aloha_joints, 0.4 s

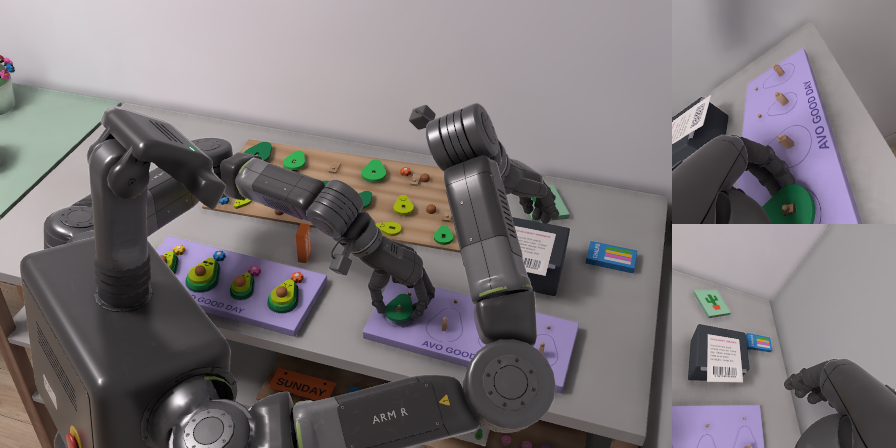R joints 109 30 -62 91 -114 103 -127, 570 -128 276, 0 0 -100, 100 0 0, 96, tips 15 -12 123, 21 106 124, 4 106 125, -13 107 122, -28 104 102. L joints 85 31 -76 111 58 -71 39, 495 11 38, 0 0 -100, -76 65 1, 41, tips 15 -19 124, 24 -75 125, 6 -75 125, -10 -43 56, -22 -42 50. Torso joints 181. Base. Camera -122 -769 1034, 42 65 -63, 83 -56 -3
[1.486, 0.548, -1.326, 1.940, 1.019, -1.235, 0.673, 0.43, 0.015, -0.019, 0.124, 0.024, -0.075, 0.125, 0.006, -0.075, 0.125, -0.010, -0.043, 0.056, -0.022, -0.042, 0.050, 1.904, 0.515, -1.083, 1.594, -1.990, 1.798, -2.214, 1.00, 0.015, -0.012, 0.123, 0.021, 0.106, 0.124, 0.004, 0.106, 0.125, -0.013, 0.107, 0.122, -0.028, 0.104, 0.102, 0.181, 0.000, 0.000, 0.000]

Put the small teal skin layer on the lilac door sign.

[1.474, 0.548, -1.331, 1.941, 1.006, -1.228, 0.674, 0.45, 0.015, -0.018, 0.124, 0.024, -0.077, 0.125, 0.006, -0.076, 0.125, -0.010, -0.043, 0.055, -0.021, -0.042, 0.050, 1.904, 0.515, -1.083, 1.594, -1.990, 1.798, -2.214, 1.00, 0.015, -0.012, 0.123, 0.021, 0.106, 0.124, 0.004, 0.106, 0.125, -0.013, 0.107, 0.122, -0.028, 0.104, 0.102, 0.181, 0.000, 0.000, 0.000]
